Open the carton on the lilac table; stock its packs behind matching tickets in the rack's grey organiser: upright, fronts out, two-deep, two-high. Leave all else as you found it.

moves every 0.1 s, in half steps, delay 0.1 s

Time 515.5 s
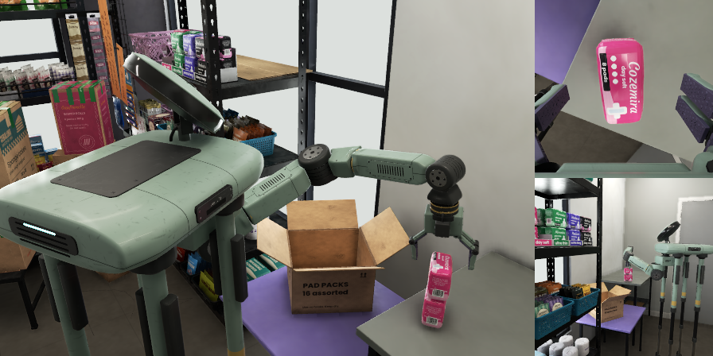C523 R608658485512599501590490459120e534616543

R492478507509528487500e494510524
R490496506507530486500e493514530
R491502504508532484500
R491502504508532484500e489512530
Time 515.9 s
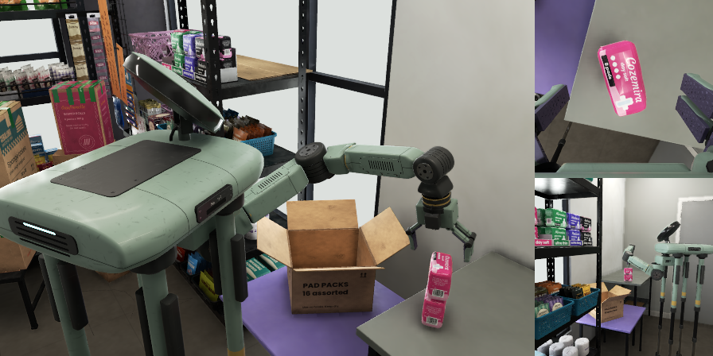C523 R606654486522597503579484441120e533616547

R489502503510532485500e492524532
R490504506509530487500e492522532
R491502504508532484500
R491502504508532484500
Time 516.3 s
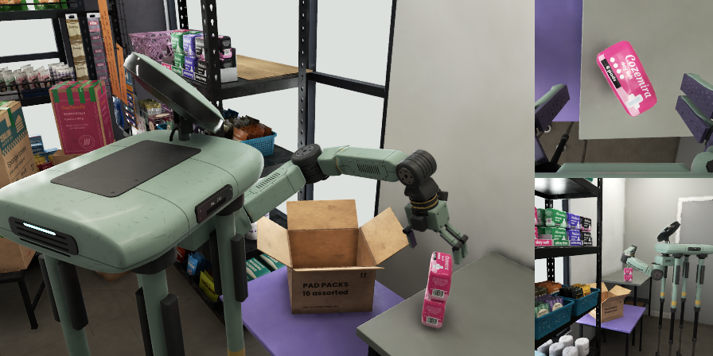C523 R604654487534594503560480423120e530620553

R489504503507530486500
R489504503507530486500
R490502506508530484500
R490502506508532484500
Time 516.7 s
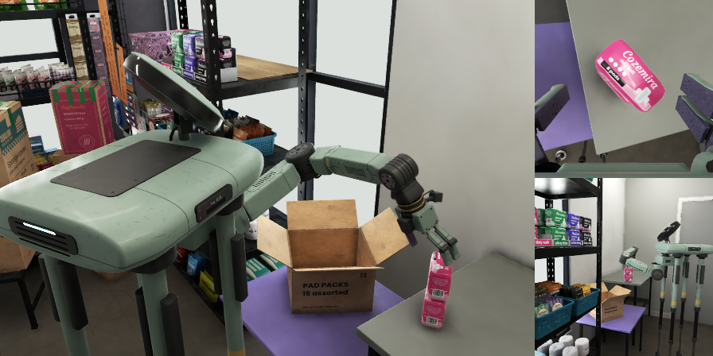C523 R602655487545589499538480410120e526621561

R489502503507532486500
R489502503509532487500
R489502503510530485500
R489502503508530484500
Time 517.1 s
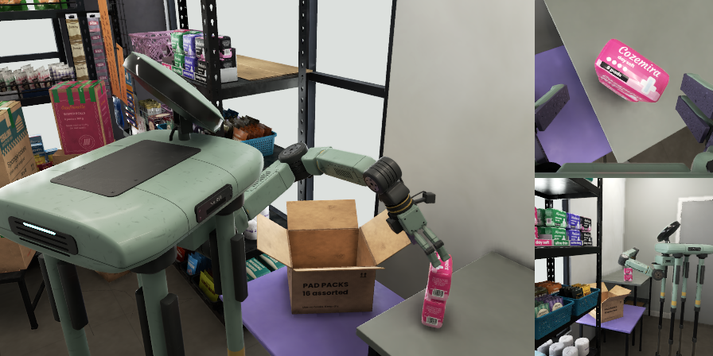C523 R600655488554584493514483402120e521623567

R489502503507532486500
R489502503507532486500
R489504503508532484500
R490504506508532484500
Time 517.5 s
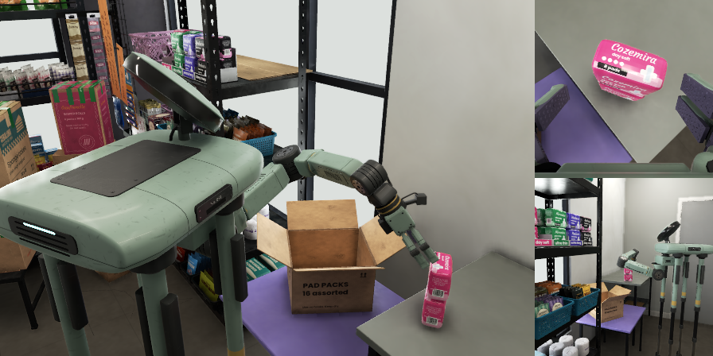C523 R597656489561578484489489401120e516627574

R488504505508532484500
R491512504506528483500
R495538502502524479500e474562534
R499566502498518474500
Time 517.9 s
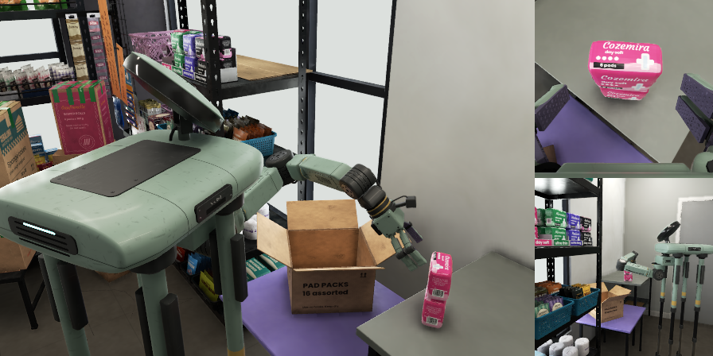C523 R595658490566571475466497406120e511634581

R502588501492510471500
R503590499490504472500
R502576496491500478500
R500556496492500485500
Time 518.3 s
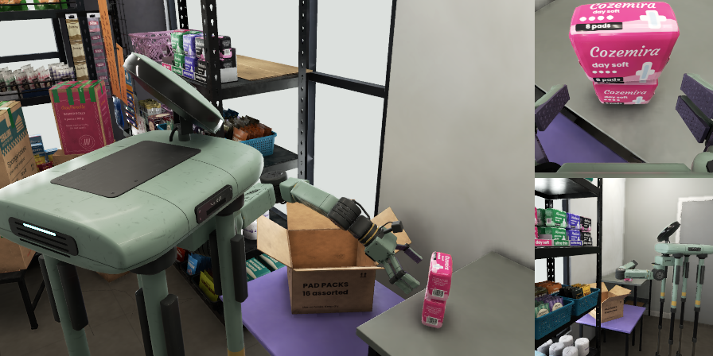C523 R596677490577554466460500408120e503659588

R501530498496500491500
hold
hold
hold
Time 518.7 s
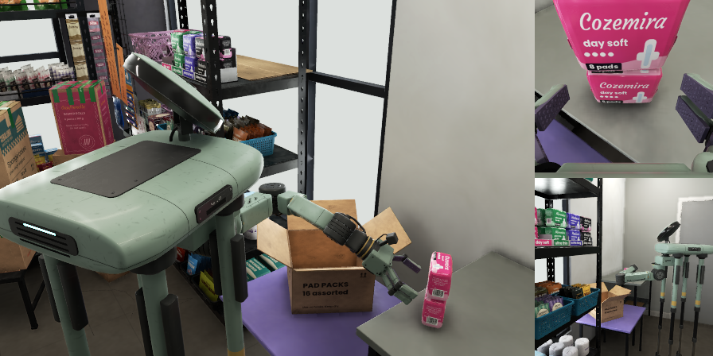C523 R596681490580550465460500408120e502665588

R519506490500496500500
R540512480500492500500
R548514477500492500500
R545510483
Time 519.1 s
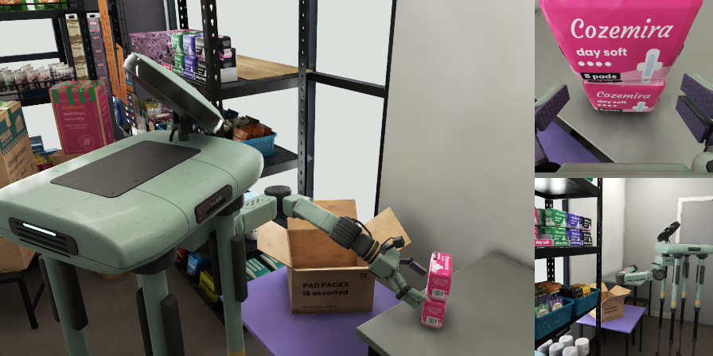C523 R601683487581550468463500407120e506666585

R540508484e532494478
R537508485e524496483
R522504491500500500500
hold
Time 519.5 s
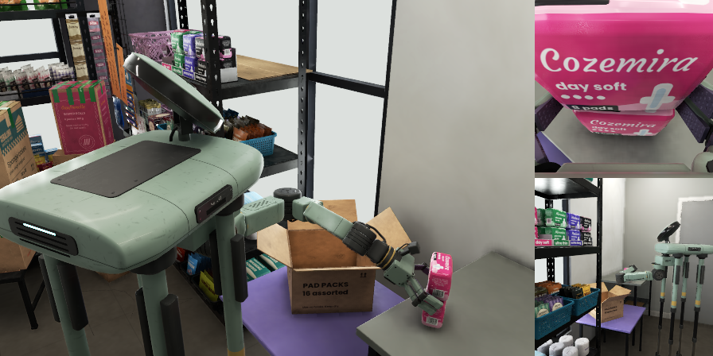C523 R610685484581550469464500407120e514666580

hold
hold
R500500500
R500500500500500500466
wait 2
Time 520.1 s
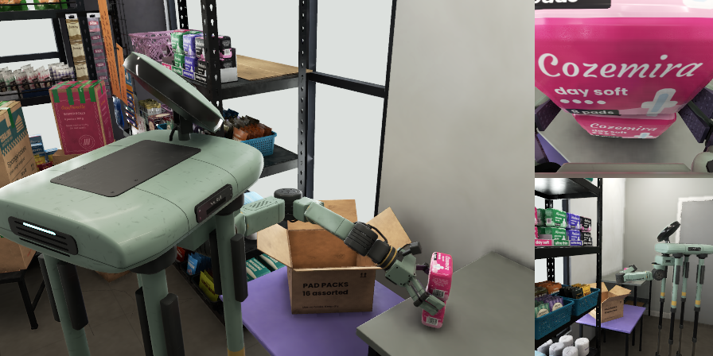C523 R610685484581550469464500407120e514666580

hold
hold
hold
hold
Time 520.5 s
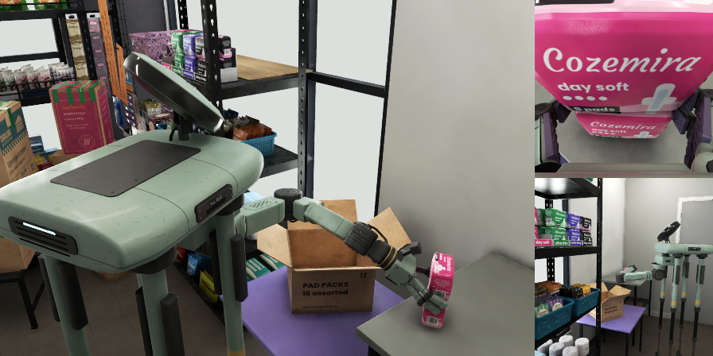C523 R610685484581550469464500407094e514666580

hold
hold
hold
hold
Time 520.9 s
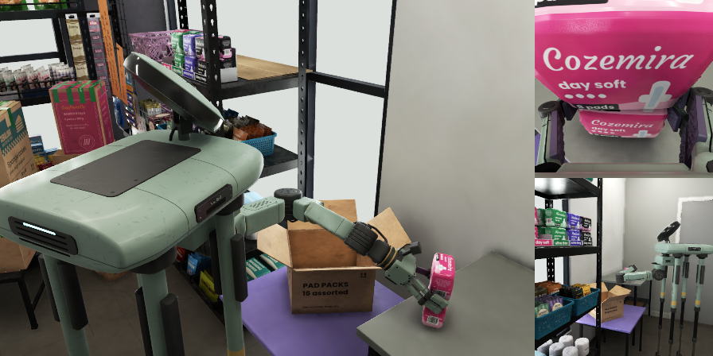C523 R610685484581550469464500407087e514666580

hold
hold
hold
R500480500
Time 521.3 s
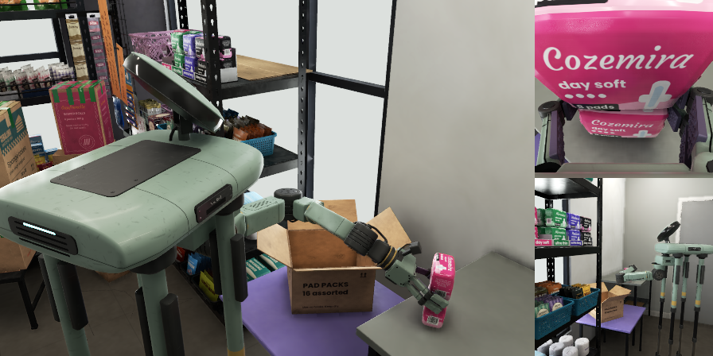C523 R610685484581550469464500407087e514666580

R500456500
R500434500500500500497
R497422501
R479412510500504500496e489440512
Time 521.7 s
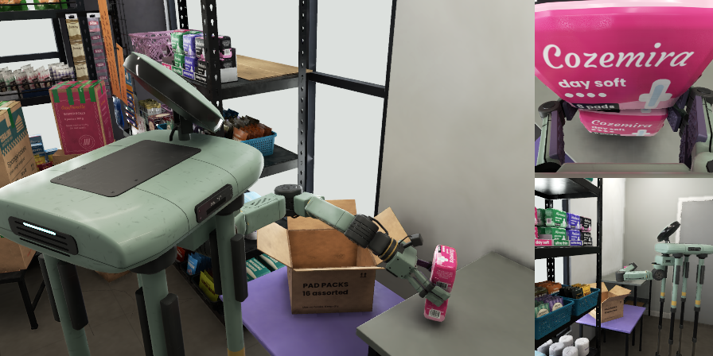C523 R610674484581550469464500407085e516658580

R458414521500506500490
R433426533499510497505
R418446541499512497500
R411454546498512499500
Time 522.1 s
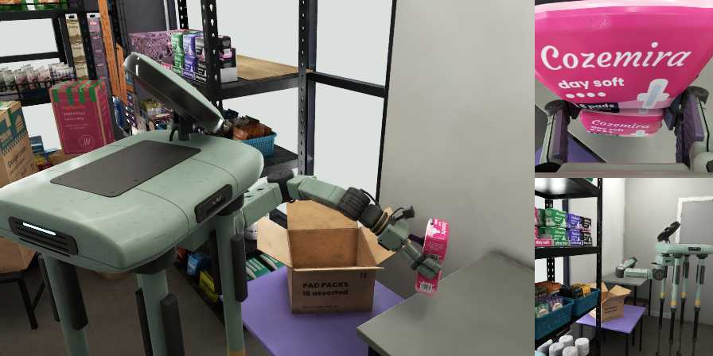C523 R601659488580549466460500408083e509651585

R410454548498512499494
R411454546498514499500
R409454545500514500500
R408452547500514500500
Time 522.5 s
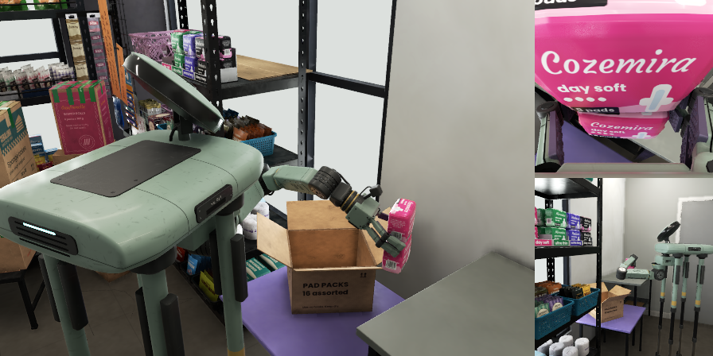C523 R582649498577548458453500412087e489650594

R409454545498512499500
R411454546498512499500
R411454546500514500500
R410452548500514500500
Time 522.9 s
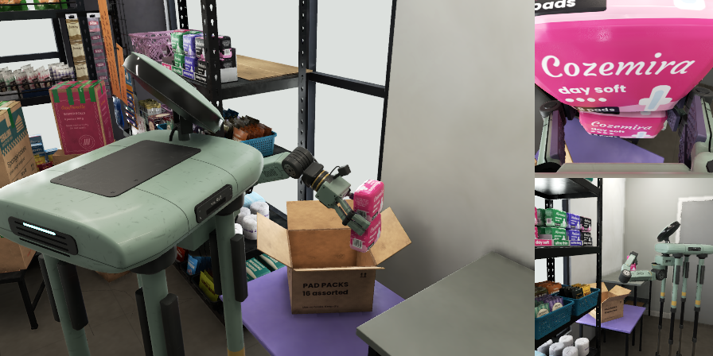C523 R563639507574547451445500417085e469654599

R411452546498514499500
R414454545498514499500
R416456545498512499500e460536495
R432466535498510499500
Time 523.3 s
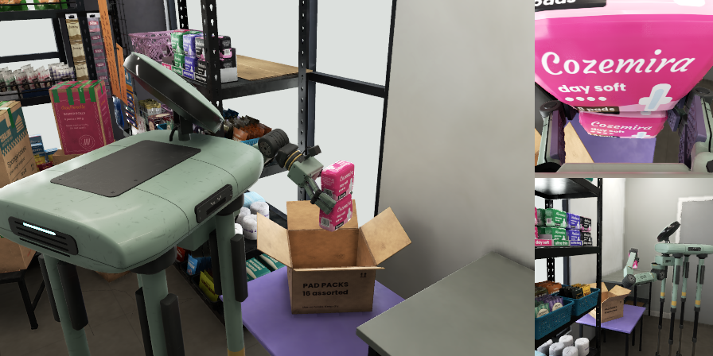C523 R544629517569546444437501422085e454661599

R452476527500508500500
R477486515
R493494505499502502500
hold
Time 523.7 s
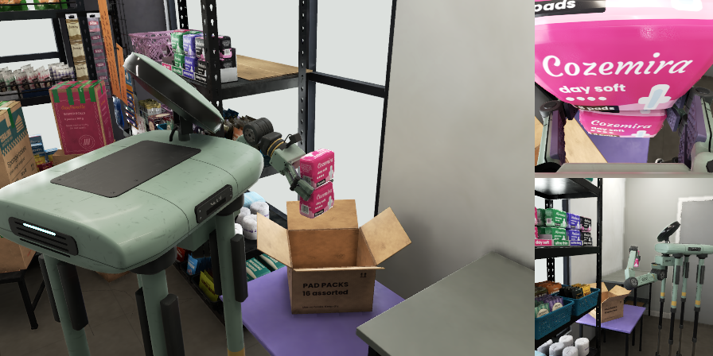C523 R533624523566546441433501426085e450665598

hold
hold
hold
hold
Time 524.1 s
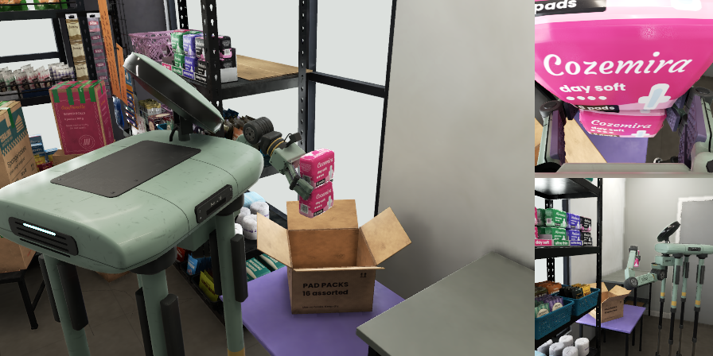C523 R532624523566546440433500426085e450665598

hold
R500500500
hold
hold
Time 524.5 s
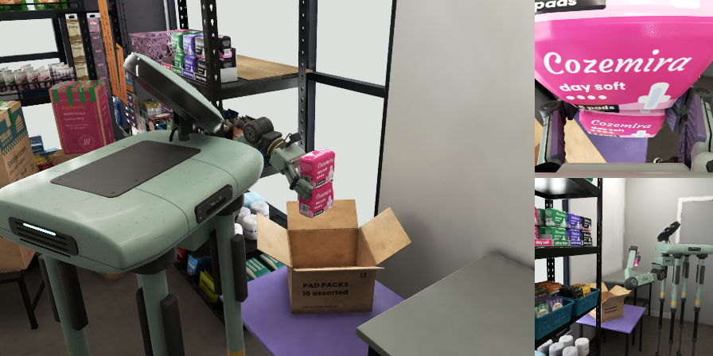C523 R533624523566546440433500426085e450665598

hold
hold
hold
hold
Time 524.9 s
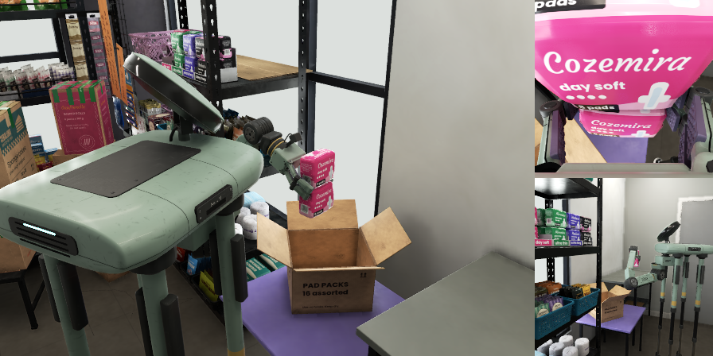C523 R533624523566546440433500426085e450665598

E501499
E516484
E544456
E578422
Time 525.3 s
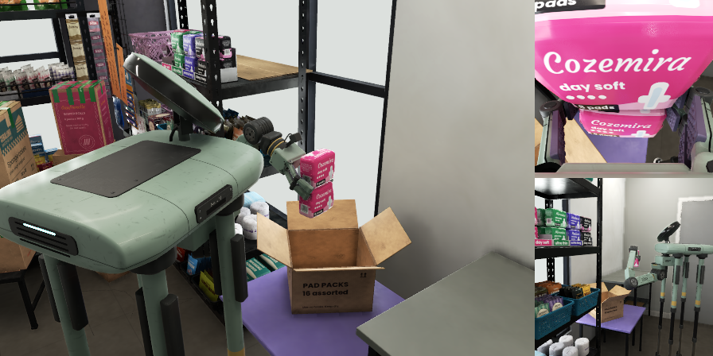C523 R533624523566546440433500426085e450665598

E606394
E619381
E612388
E587413
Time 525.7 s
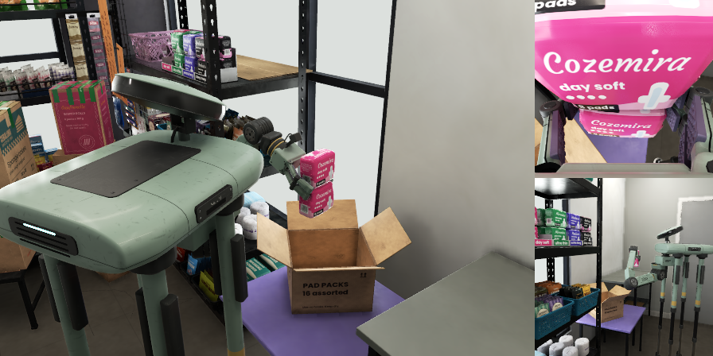C523 R533624523566546440433500426085e450665598

E552448
hold
hold
hold
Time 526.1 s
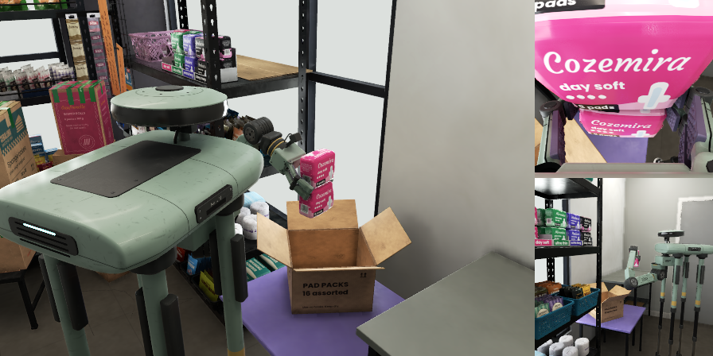C523 R533624523566546440433500426085e450665598

hold
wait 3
B501502500
B502504500
B503507500
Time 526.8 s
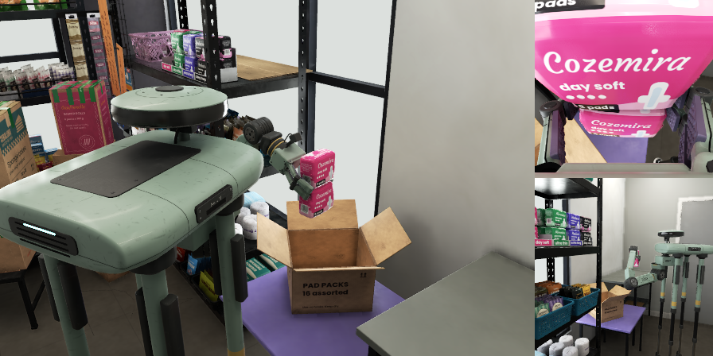C523 R532624523566546440433500426085e450665598

B504510500
B505512500
B506514500
B507517500
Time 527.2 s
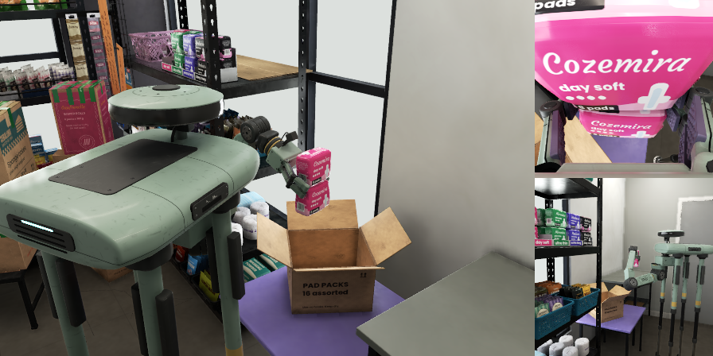C523 R530624526566546440433500426085e447665602

B508520500
B509522500
B511524500
B512526500
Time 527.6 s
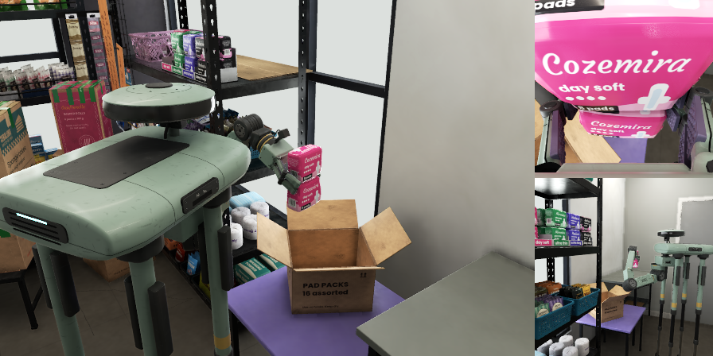C523 R523624534566546440433500426085e440665611

B512528501
B513531501
B514533500
B514534500
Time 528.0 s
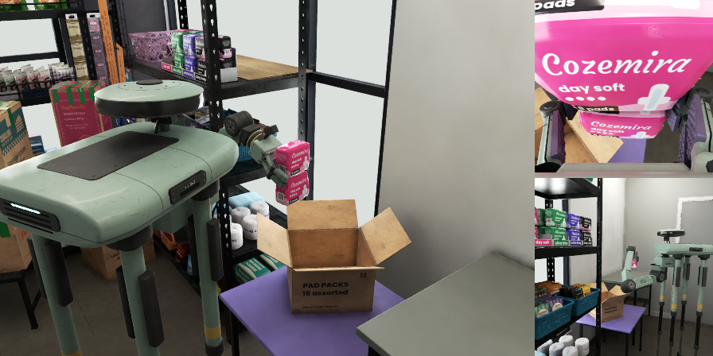C523 R514624545566546440433500426085e430665622

B515535500
B516537500
B517539500
B517541501
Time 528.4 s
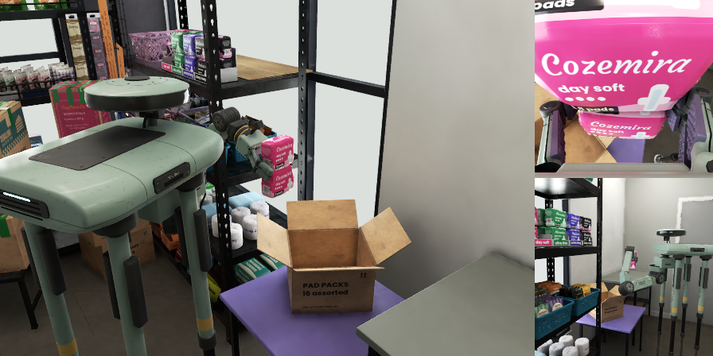C523 R505624556566546440433500426085e422665631

B518543501
B518542500
B519543500
B519544500
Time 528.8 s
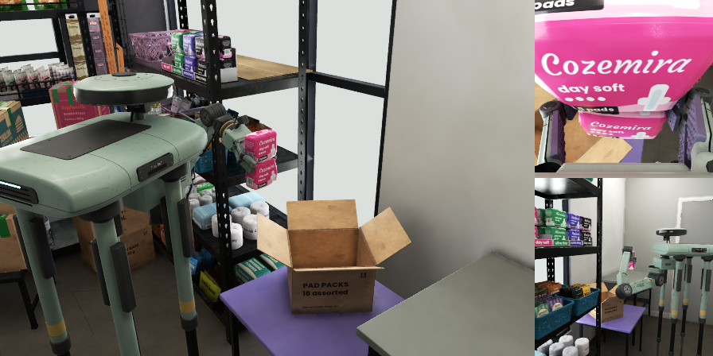C523 R492624571566546441433500426085e410665646

B519545500
B520546500
B520547501
B520547501
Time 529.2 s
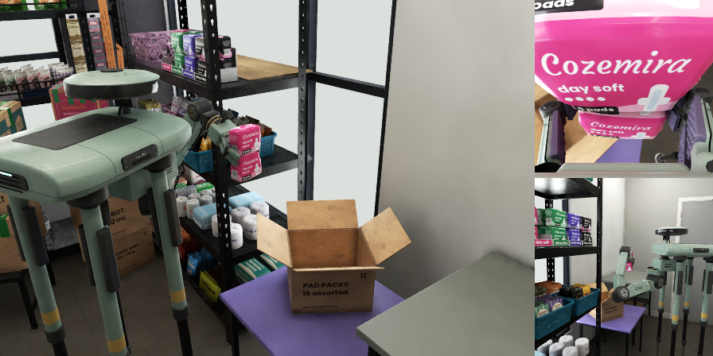C523 R479624587566546441433500426085e396665663

B520547500
B520547500
B520547500
B520547500
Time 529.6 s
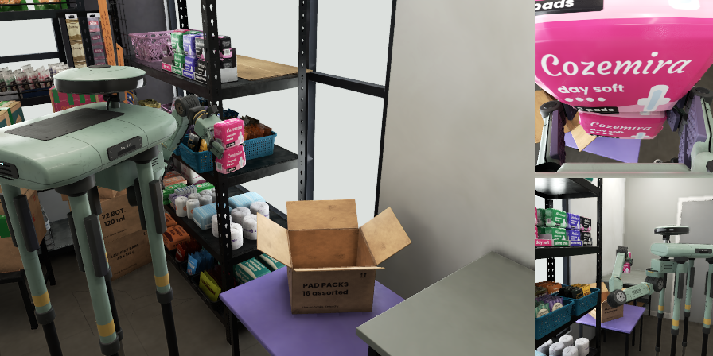C523 R465624604566546441433500426085e382665679

B520546500
B519545501
B519544501
B518543500
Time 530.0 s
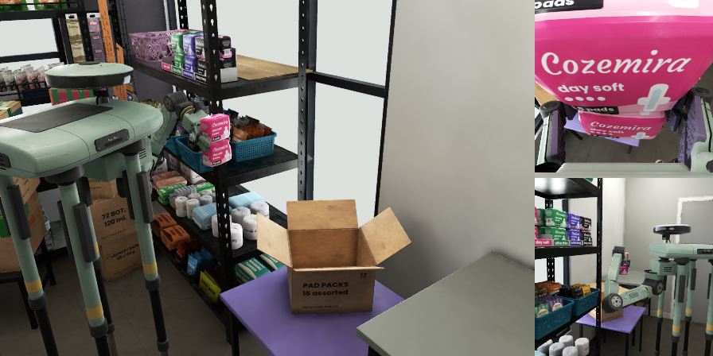C523 R449624623566546441433500426085e365665700

B518542500
B518541500
B518540501
B516538500
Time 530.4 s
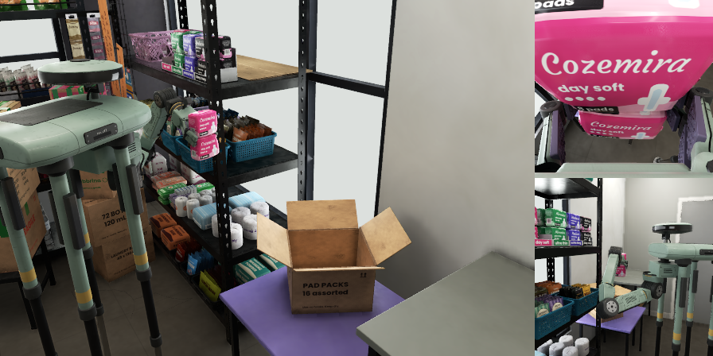C523 R438624636566546441433500426085e355665711

B515536500
B515536500
B514533501
B513531500
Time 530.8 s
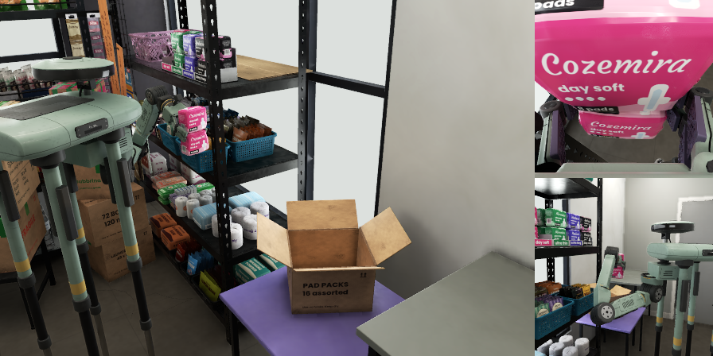C523 R427624650566546441433500426085e344665725

B513530500
B512527500
B511525500
B510523500
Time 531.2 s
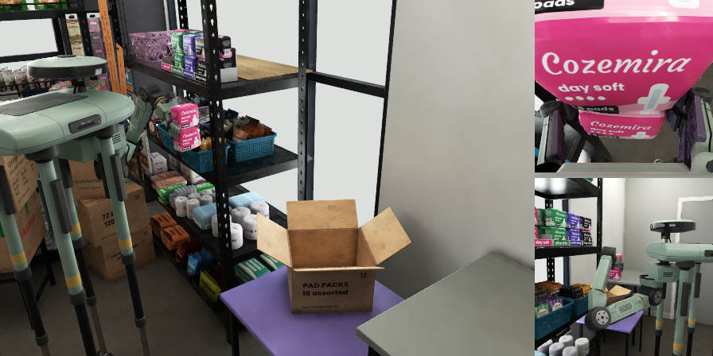C523 R417624662566546441433500426085e333665737

B509521500
B508518501
B506516500
B505513500
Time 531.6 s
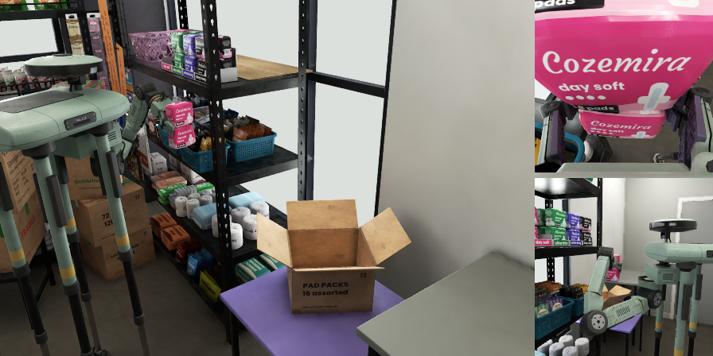C523 R412624668566546441433500425085e329665743

B504511500
B504508500
B503506500
hold
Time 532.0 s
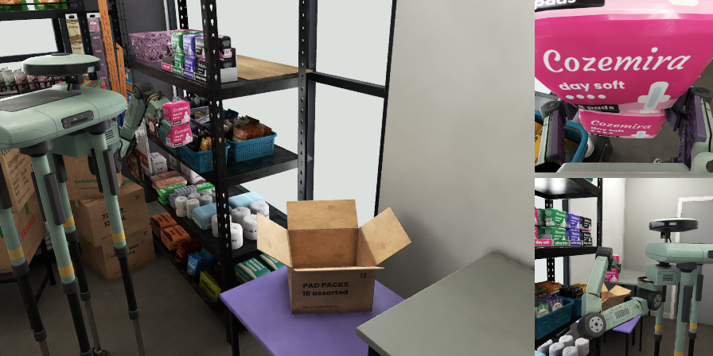C523 R408624672566546441433500425085e325665747

hold
hold
hold
hold
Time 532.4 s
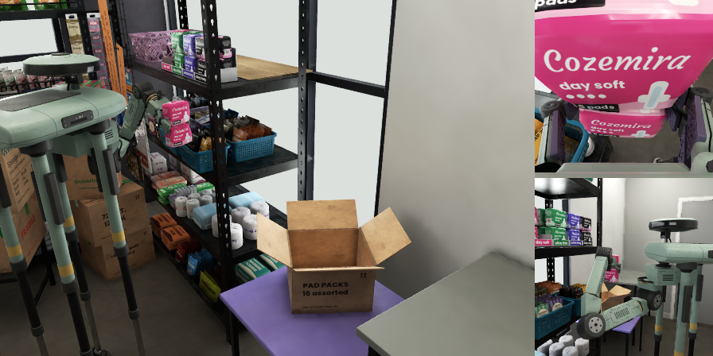C523 R408624673566546441433500425085e325665747

hold
hold
R487482520500490500500
R472460544500480500500
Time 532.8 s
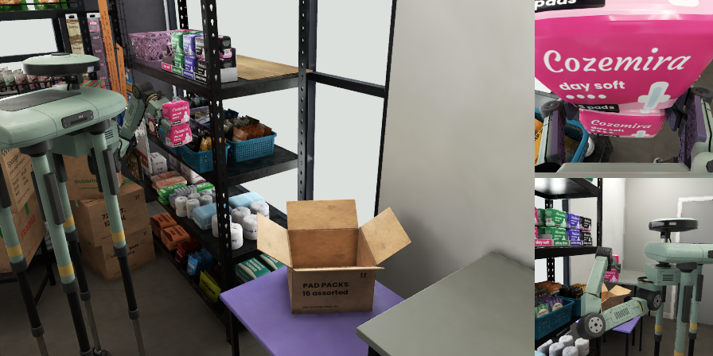C523 R408624673566546441433500425085e325665747

R459444564500472500500
R454436574500468500500
R452434580500466500500
R450432580500464500500
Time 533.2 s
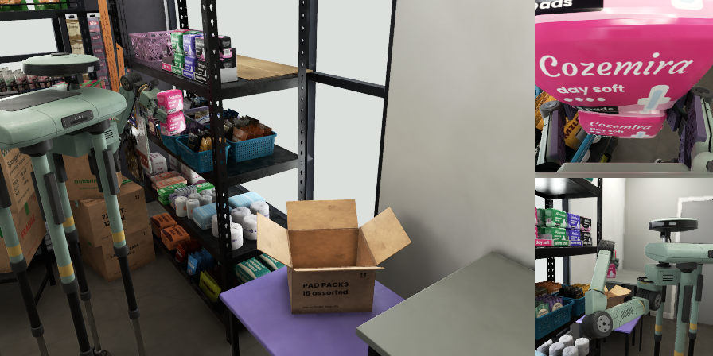C523 R400613685576546454448500414085e312658746

R450432580500464500500
R451434582500464500500
R454436583500464500500
R454436585500464500500
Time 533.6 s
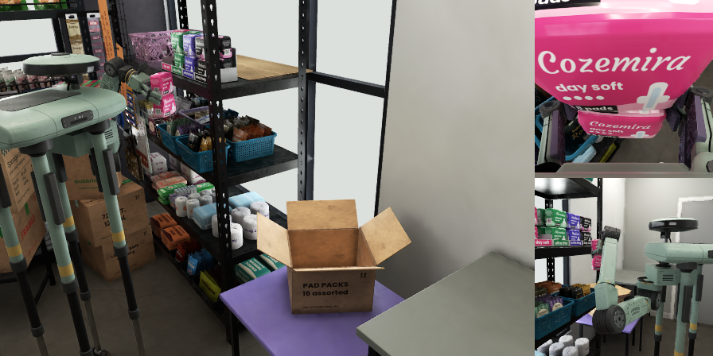C523 R388597704586546478475500403085e295646739

R454434585502464499500e461452473
R455436587502464499500
R456438589500464500500
R455440587500464500500
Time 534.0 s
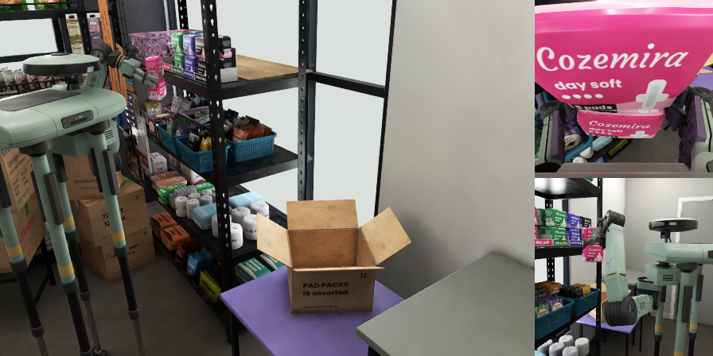C523 R380585721589546498498500400085e289639735

R456438589500462500500
R456438589502464499500
R459440590502464499500
R457442593500462500500
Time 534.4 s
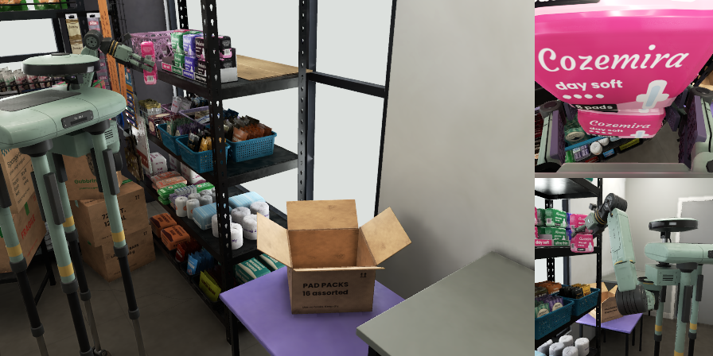C523 R369570742586546524527500404085e283625726

R459442592500464500500
R460444587502466499500
R468456571502472499500e509460484
R478468552502478499500
